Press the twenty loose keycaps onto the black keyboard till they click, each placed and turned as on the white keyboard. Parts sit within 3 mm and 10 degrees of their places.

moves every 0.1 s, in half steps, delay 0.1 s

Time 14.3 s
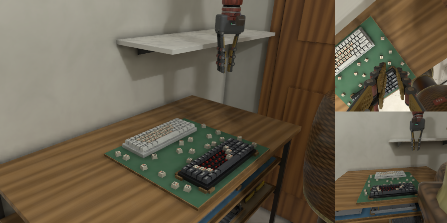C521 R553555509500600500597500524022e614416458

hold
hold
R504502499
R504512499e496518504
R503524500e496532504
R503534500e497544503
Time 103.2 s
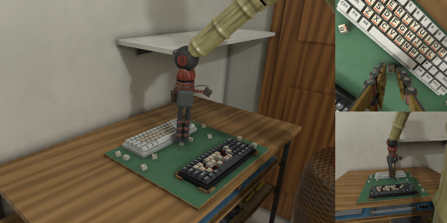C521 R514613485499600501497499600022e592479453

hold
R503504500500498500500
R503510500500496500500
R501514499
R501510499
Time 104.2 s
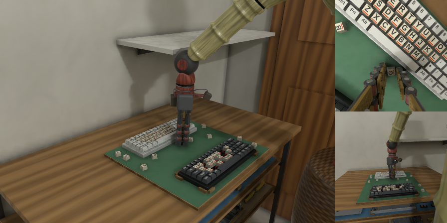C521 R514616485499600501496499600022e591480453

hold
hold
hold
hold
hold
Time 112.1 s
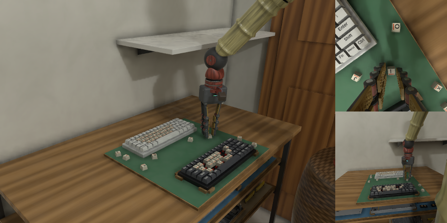C521 R542616501500600500596500527022e606474458

hold
R501498499500500500489
hold
hold
R503496500
hold
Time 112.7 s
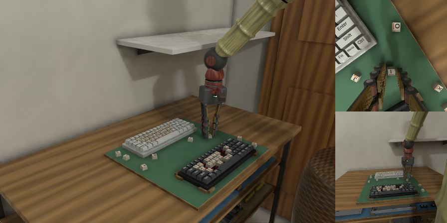C521 R542616500500600500596500527021e605474458

hold
hold
hold
R503478486500494500496
R505460470500488500500
R507446438501476501500
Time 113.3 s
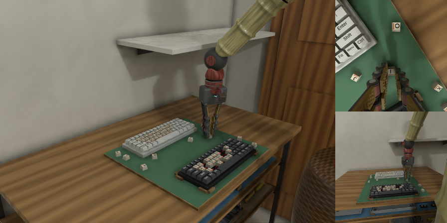C521 R542615500500600500596500528015e606474457

R511448411499464501500
R513464393499458501500
R513484390499456499500
R512498391499456499500
R510500398497458500500
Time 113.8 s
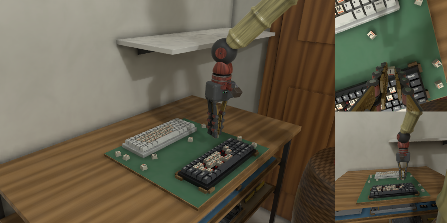C521 R544606478499600501583500555015e616467444

R510506424497468500500
R508510453497480500500
R505510479497490500500
hold
hold
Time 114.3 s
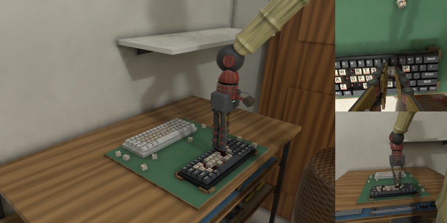C521 R545608461500600500567500574014e618466439

hold
R501500499
R500504500500498500500
R501508501
R501508501
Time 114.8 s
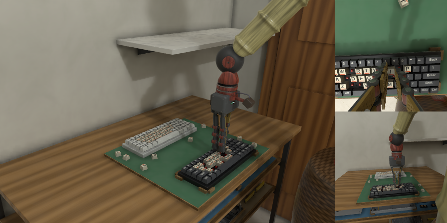C521 R545609461500600500567500575014e617466439

R503506500
R503502500500500500510
R503498500500500500504
hold
hold
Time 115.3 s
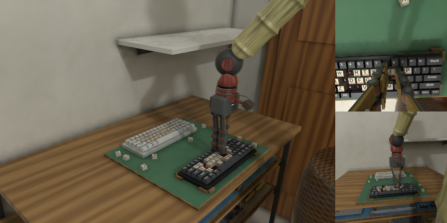C521 R545610461500600500567500575014e616467439

hold
hold
hold
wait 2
R504494499500500500489
R504492499500500500482
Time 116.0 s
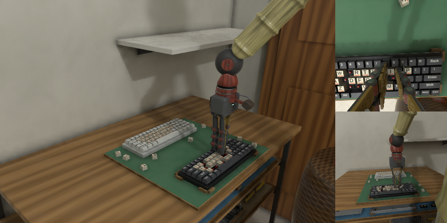C521 R545610461500600500567500575019e616467439

hold
hold
R501496499
R501498499
R503502500
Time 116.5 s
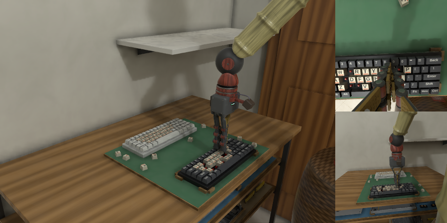C521 R545610461500600500567500575000e616467439

R503510500
R503516500
R503520500
R503522500
hold
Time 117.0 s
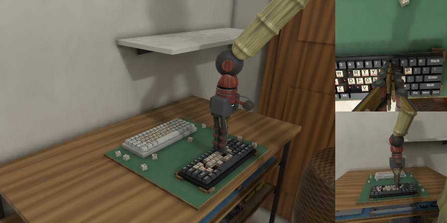C521 R545611461500600500567500575000e615467439

hold
R499498504500498500516
R491478514500494500500
R472474541500486500500
R458482566500476500500
